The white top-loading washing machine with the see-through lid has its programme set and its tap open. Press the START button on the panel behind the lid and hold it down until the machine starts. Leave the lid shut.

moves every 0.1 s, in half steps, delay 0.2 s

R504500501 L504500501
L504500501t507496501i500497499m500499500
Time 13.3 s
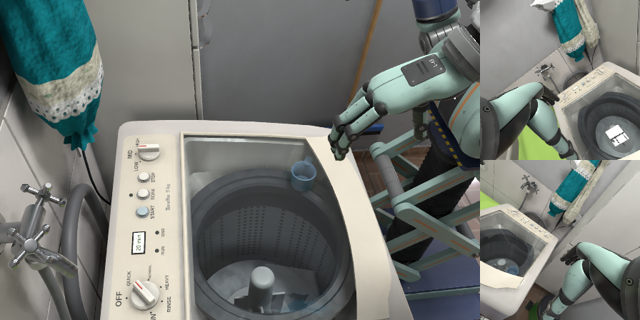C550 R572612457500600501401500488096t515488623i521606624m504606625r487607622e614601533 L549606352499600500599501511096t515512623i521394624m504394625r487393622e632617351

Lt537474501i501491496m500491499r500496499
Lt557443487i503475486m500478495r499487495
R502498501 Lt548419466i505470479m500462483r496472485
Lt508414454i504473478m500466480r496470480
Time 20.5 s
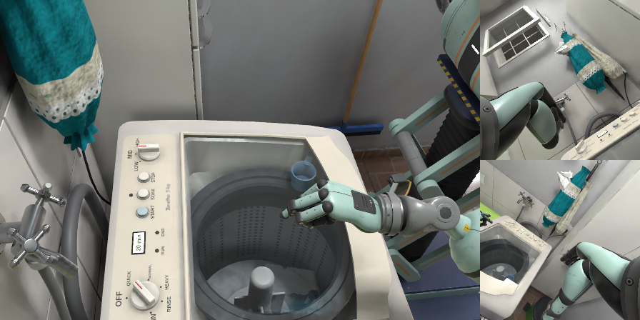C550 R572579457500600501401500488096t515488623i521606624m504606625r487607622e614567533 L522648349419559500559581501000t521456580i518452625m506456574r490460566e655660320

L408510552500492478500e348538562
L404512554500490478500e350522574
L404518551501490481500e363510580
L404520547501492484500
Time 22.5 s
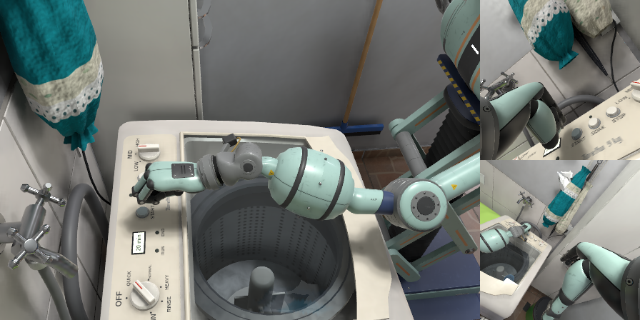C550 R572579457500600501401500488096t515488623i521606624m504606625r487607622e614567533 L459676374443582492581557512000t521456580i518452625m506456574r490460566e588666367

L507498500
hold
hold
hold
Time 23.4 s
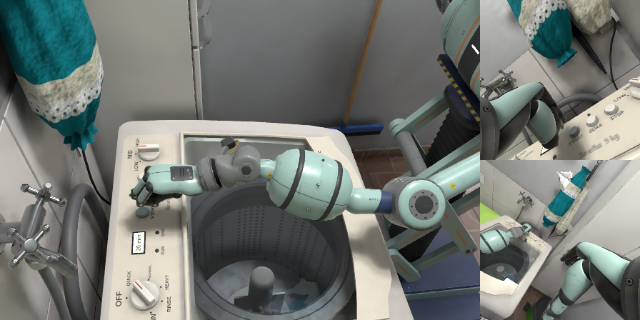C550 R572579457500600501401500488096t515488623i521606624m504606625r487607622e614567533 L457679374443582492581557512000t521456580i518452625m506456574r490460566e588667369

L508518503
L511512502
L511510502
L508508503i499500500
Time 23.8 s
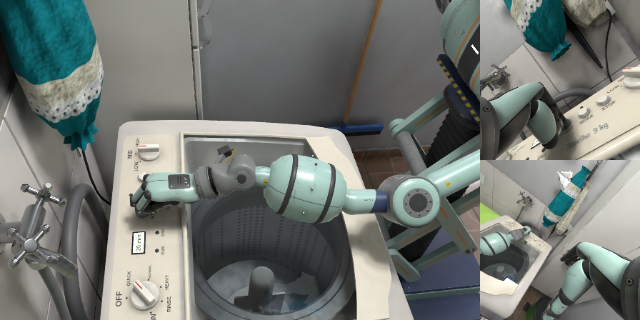C550 R572579457500600501401500488096t515488623i521606624m504606625r487607622e614567533 L456685375443582492581557512000t521456580i518452625m506456574r490460566e587669371

hold
Li500501500
hold
L507500500i500502499
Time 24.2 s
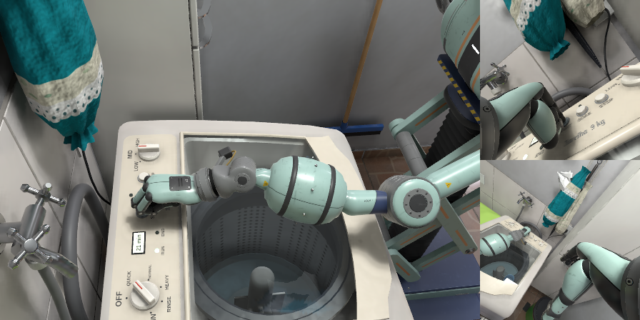C550 R572579457500600501401500488096t515488623i521606624m504606625r487607622e614567533 L456686375443582492581558512000t521456580i517451625m506456574r490460566e587670371

L509480501
L513456502i500503499
L528426504i500502500e493468493
L546406507e501470477
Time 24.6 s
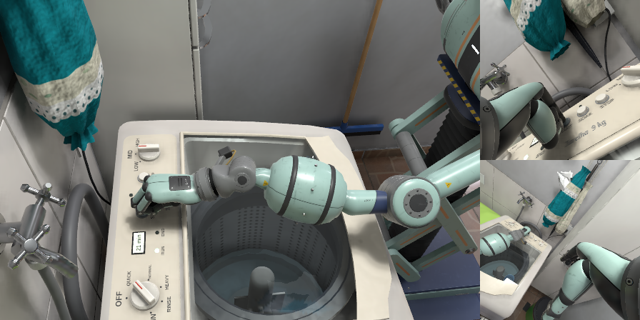C550 R572579457500600501401500488096t515488623i521606624m504606625r487607622e614567533 L456685375443582492581557512000t521456580i517452624m506456574r490460566e587669371

L564404509i500499500e509478468
L576416512
L573438510i500498501
L564456509i500498501
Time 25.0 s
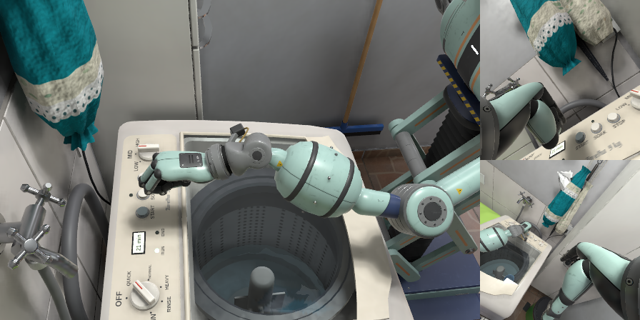C550 R572579457500600501401500488096t515488623i521606624m504606625r487607622e614567533 L464668376443582491581558512000t521456580i518454624m506456574r490460566e591666362

L545472508
L528482504
L515490503
hold
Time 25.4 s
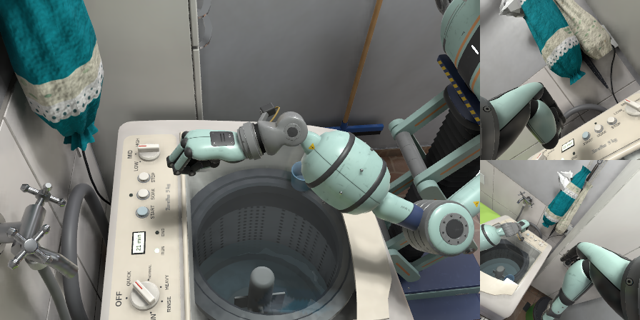C550 R572579457500600501401500488096t515488623i521606624m504606625r487607622e614567533 L477658378443582491581558512000t521456580i518453624m506456574r490460566e596666354

hold
hold
hold
hold
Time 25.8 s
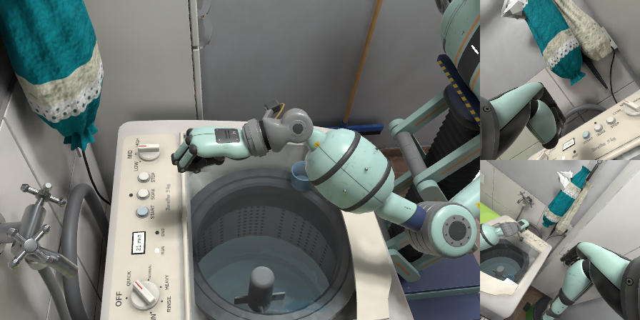C550 R572579457500600501401500488096t515488623i521606624m504606625r487607622e614567533 L478657378443582492581557511000t521456580i518453624m506456574r490460566e596666354

hold
hold
hold
hold
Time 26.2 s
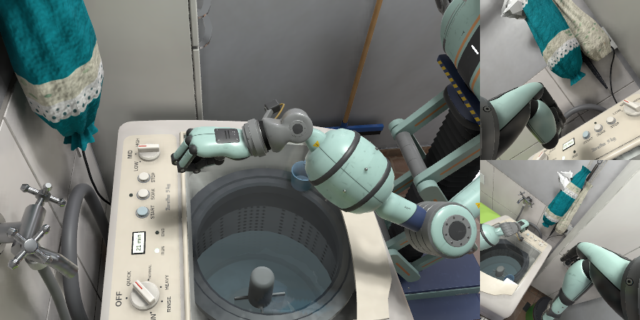C550 R572579457500600501401500488096t515488623i521606624m504606625r487607622e614567533 L478657378443582492581557511000t521456580i518453624m506456574r490460566e596666354

hold
hold
hold
hold
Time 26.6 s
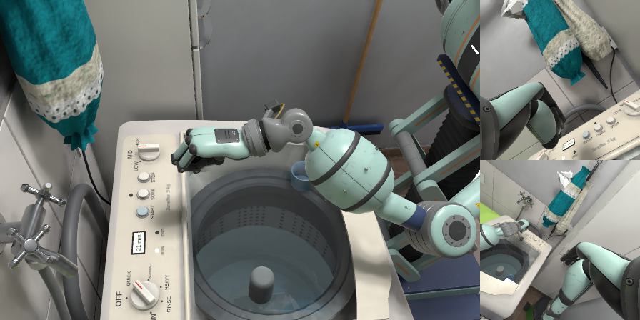C550 R572579457500600501401500488096t515488623i521606624m504606625r487607622e614567533 L478657378443582492581557511000t521456580i518453624m506456574r490460566e596666354

hold
hold
hold
hold
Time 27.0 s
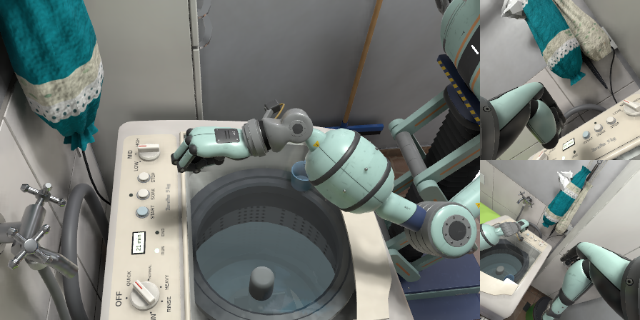C550 R572579457500600501401500488096t515488623i521606624m504606625r487607622e614567533 L478657378443582492581557511000t521456580i518453624m506456574r490460566e596666354

done
